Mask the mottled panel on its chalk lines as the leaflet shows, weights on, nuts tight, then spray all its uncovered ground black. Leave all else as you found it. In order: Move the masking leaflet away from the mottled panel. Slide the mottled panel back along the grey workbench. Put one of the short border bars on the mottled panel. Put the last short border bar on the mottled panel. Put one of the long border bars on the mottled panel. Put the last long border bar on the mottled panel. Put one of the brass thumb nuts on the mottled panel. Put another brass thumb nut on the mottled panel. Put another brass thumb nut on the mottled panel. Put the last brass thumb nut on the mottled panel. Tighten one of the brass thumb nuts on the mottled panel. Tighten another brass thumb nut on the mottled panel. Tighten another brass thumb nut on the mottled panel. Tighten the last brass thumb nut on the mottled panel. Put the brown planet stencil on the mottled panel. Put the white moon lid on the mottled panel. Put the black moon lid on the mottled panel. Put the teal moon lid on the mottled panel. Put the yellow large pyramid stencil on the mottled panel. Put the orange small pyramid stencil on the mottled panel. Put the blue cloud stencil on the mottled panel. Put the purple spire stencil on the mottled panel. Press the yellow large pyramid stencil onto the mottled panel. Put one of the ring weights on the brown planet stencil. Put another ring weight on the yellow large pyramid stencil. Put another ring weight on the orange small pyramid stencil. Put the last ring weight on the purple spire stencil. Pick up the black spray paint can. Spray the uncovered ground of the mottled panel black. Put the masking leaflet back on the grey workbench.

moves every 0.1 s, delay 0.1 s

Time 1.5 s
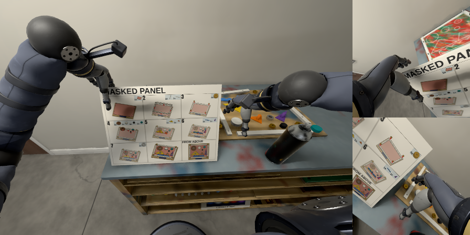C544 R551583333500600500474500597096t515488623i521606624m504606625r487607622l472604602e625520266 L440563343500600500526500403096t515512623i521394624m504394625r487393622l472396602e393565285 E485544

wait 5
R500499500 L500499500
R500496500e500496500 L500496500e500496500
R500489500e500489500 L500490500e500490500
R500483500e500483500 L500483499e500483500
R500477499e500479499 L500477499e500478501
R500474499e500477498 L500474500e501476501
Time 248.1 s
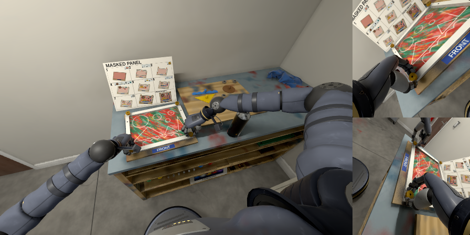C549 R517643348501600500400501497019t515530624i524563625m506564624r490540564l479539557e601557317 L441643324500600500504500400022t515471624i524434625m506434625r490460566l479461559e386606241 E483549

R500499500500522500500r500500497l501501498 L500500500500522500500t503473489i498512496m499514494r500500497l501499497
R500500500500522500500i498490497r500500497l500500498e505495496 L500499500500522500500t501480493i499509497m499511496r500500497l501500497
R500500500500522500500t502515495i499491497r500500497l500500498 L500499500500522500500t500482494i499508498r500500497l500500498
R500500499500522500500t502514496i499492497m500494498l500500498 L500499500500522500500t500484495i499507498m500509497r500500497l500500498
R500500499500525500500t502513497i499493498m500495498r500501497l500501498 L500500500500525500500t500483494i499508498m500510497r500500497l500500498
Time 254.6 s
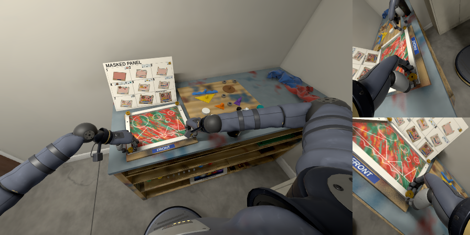C549 R517644347500600499461501592018t515531624i524563625m506565625r490542556l478541551e603568314 L441644324499600500408499461018t516470624i524438625m506436625r490459557l479460552e378591250 E483549

R501500500500549499500e464520519 L501500500500548500500i499504499m500505498r500499499l500499499
R501499500500549499500t501511496 L501500500499549500500t498493498m500504498r500499499
R501499500500548499500t501512496 L501500500499549500500t498493498i500503499r500498499
R501499500500546500500t501513496e465519509 L501500500500547500500t498494498m500503499r500499500
R502499499500538499500t501515496i498492498 L501500500500538501500l500500501
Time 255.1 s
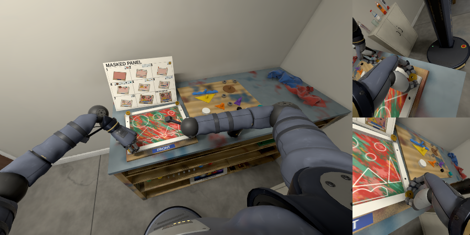C549 R517643348499600500549501587018t515530624i524563625m505564624r490543556l478542551e585579322 L441643324500600500413500549019t515471624i524438625m506436625r490458556l478459551e389589269 E483549

R501499499500528499500t501516495m500493498e481507505 L501499500500528501500t498491498m500504499
R501499499500515499500t501517495i498491498m500492498 L501499500500515501500t499490498i499504499
Rt501516495 L502500499500505501500t499489497m500506498
R502499498t501515496i499492498m501493498 L502500499l500500499
Rt500513496i499493497m501494497 Lt498491497m500505498
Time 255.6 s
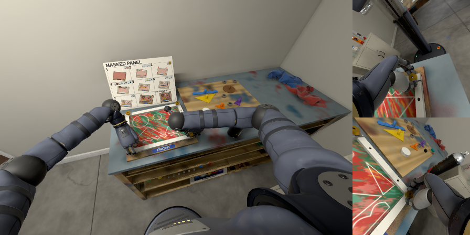C549 R517643348500600500581500558018t515530624i524563625m505563625r490543556l478542551e575583324 L441643324500600500442500581019t516470624i524438625m506436625r490457556l478459552e396587277 E483549

Rt500511497i499494498m500495498 Lt498492498i499503499m500504499
Rt499509498i499496499m500497499 Lt498493498m500503499
R501499499t500504499i499498500m500498500 Lt499497499i500501499m500502499
R501499499499499501500t500500499i500500501m501500500 L502500499500499500500t501500500i501500500m500499500
Rt500499500i500501500m500501500 Lt500501500i500498500m500498500
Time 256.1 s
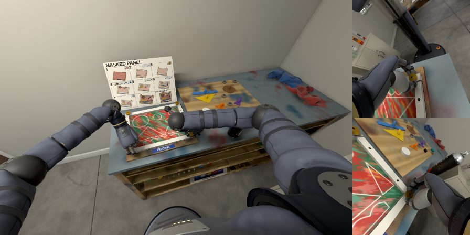C549 R517643348500600500581500558019t516529624i524563626m506564625r490543556l478542551e575583324 L441643324500600500442500581019t515471624i524438625m506436625r490457556l478459551e397587277 E483549

R501500499500499500500t500497500i500503500m500503500 L500500499t500502500i500497500m500497500
R500500499500493500500t500496500i500504499m500504499 L500500499500493500500t499503500i500495500m500496500
R500500499500483500500t500494500i499507499m500506500r500498502l500499501e510491500 L500500500500483500500t499505500i500492500m500495500r500502502l500500502
R500500500500470500500t500496500r500498506l501498505 L500500500500470501500t499505500m500496500r500501504l501501503
R499499500500459500500i500503500r500498505l500499504 L500500499500459501500t499502500l501502506
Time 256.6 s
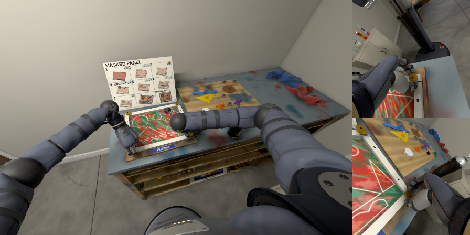C549 R517643347500600500573500568029t516524624i524568625m506569625r490542556l478542551e577582324 L441643324500600500432500573029t516476624i524432625m506431625r490458557l478459551e394588275 E483549

R500499500500453500500r500501505l500500504e535478491 L499500499500454500500r500501507l501501503
R500499499500452501500t499500500r500500505l500499504 L499499500501452499500l501502503
R500500499500452501500l501499504 L500499500501452500500l501501503e475503462
R500500500500451501500r500499503l501499503 L500500499500452500500r500500502
R501499500500452501500e531478482 L500500500500452499500
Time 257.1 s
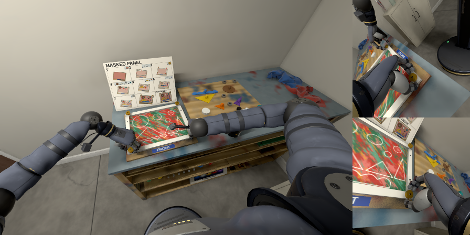C549 R517643348501600499498501600034t515522624i524571625m506571625r490541565l478539558e595571319 L441644324499600500400499497034t515478624i524428625m506429625r490460565l479461557e382592257 E483549

R501499500500453501500i499500500 L500500500501453499500l500500501
R500500500500457501500 L500499500501458500500e497512474
R500500500500463501500 L500499500501463500500
R500500501500466501500 L501500500501466500500
R500499501500471501500e493475509 L500500500500470500500
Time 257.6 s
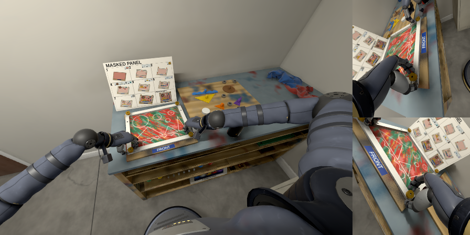C549 R517644347501600500424501566034t515522624i523571625m506571625r490540566l479539559e606561313 L441643324500600499434499425034t515478624i524428625m506429625r490460566l479461559e378596243 E483549

R500499501500477501500 L500501500500476500500
R500499502500480500500e490482510 L500501500500480501500
R500500501500481500500e493496506 L500500500500481501500
R500500500500480500500t500502500i500498500m500497500e501509499 L501499500500480500500t500498500i500502500m500503500
R501500500500478500500t500504500i500496500m500495500 L501500500500479500500t500495500i500504500m500505500
